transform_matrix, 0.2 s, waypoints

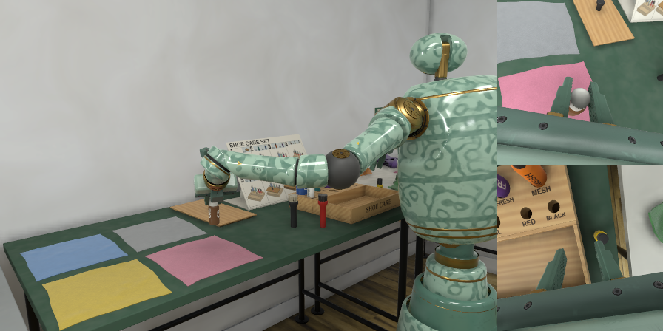R 427 -176 145, 28 1 -96, 4 -100 0, 42. L 394 663 166, 69 -32 -65, -42 -91 0, 23. Base. Camera -558 1256 466, 78 -60 -18, -61 -79 -3
right matrix: 0.958 0.042 0.283 0.427 0.039 -0.999 0.014 -0.176 0.284 -0.003 -0.959 0.145; gripper: 0.042
left matrix: 0.585 -0.423 0.692 0.394 -0.274 -0.906 -0.323 0.663 0.763 -0.001 -0.646 0.166; gripper: 0.023
base: 0.000 0.000 0.000

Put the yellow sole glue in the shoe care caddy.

right matrix: 0.962 0.040 0.270 0.423 0.039 -0.999 0.008 -0.206 0.271 0.002 -0.963 0.127
left matrix: 0.585 -0.423 0.692 0.394 -0.275 -0.906 -0.321 0.663 0.763 -0.002 -0.646 0.166; gripper: 0.019
